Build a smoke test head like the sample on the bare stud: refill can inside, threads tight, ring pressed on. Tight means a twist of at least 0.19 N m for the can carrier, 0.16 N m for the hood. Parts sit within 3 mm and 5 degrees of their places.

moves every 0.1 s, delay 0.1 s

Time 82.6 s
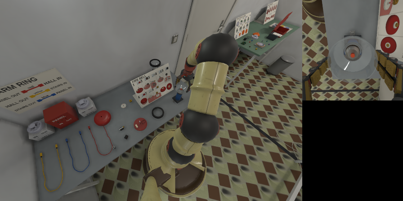C558 R572683400501600499452501588110e550549320

R496501496501559501500
R496501496501559501500
R496501496501559500500
R497501496501560500500
R497501497502560500514
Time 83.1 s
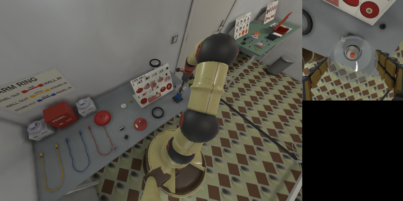C558 R571683399500600499558501582110e550549321

R497501497502559500512
R497501497501555500500
R497500497501534499500
R498500497501508499500
R499499498500479500500
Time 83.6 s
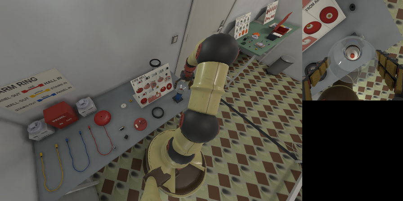C558 R571684399500600500600500499113e550549321

R500498499500457500500
R500499499500448500500
R500498499500446500500
R500498499500446500500
R500498499500447500500
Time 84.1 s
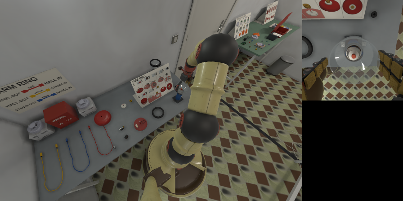C558 R571684399500600500575501566122e551549321

R500498498500447500500
R500498498500447500500
R499498498500447499500
R499498499500447499500
R500498499500446500500
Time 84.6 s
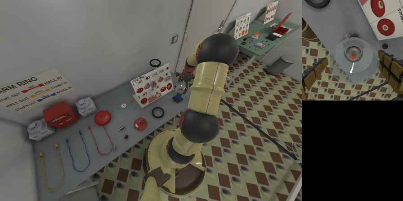C558 R571684399500600500482500598122e551549321

R500499499500446500500
R500499498500447500500
R500498498500447500500
R500498499500447500500
R499498499500447499500
